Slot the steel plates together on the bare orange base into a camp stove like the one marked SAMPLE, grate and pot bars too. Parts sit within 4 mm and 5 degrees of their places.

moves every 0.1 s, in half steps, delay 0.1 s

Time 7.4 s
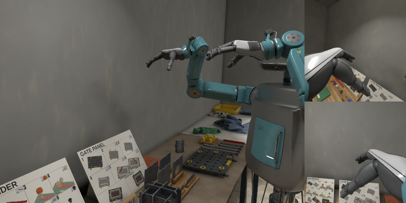C510 R507518561447566447420482557096t515488623i521606624m504606625e560548619 L560506485436549559576530558096t515512623i521394624m504394625e621549428

R475580533545488487500e502530519
R475586537548486486500e503530523
R477592543553482482500e505534522
R482598549556478478500e507534525
R486604554558474477500e508538525
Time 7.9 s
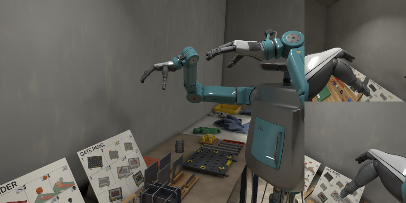C510 R501541572464590475410473535096t515488623i521606624m504606625e561556625 L560506485436549559576530558096t515512623i521394624m504394625e621549429

R488610559561472474500e512542528
R493610566562468471500e513536529
R498612572562464467500e515538530
R504612576561460465500e518540532
R509612581562458462500e520538533
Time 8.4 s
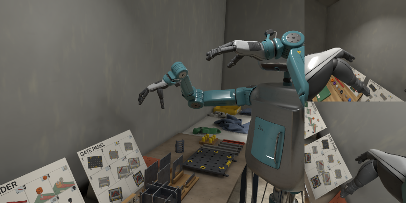C510 R500571591489597522401490495096t515488623i521606624m504606625e565567633 L560506485436549559576530558096t515512623i521394624m504394625e621549428

R515610587561454459500e521534534
R521606591559452455500e526536535
R527602593556448452500e528534534
R529598594554446449500e529534533
R534594594551444446500e530528535
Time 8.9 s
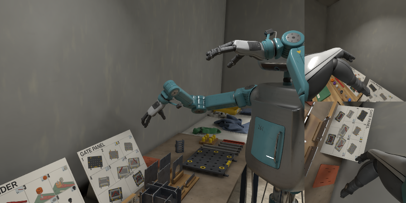C510 R506598616503574568417540460096t515488623i521606624m504606625e572576642 L560506485436549559576530558096t515512623i521394624m504394625e621549428

R536588595547442443500e532528534
R541582596543442443500e532522534
R542576593539442440500e534518533
R545570590534442438500e533516532
R546566587531444435500e533514532
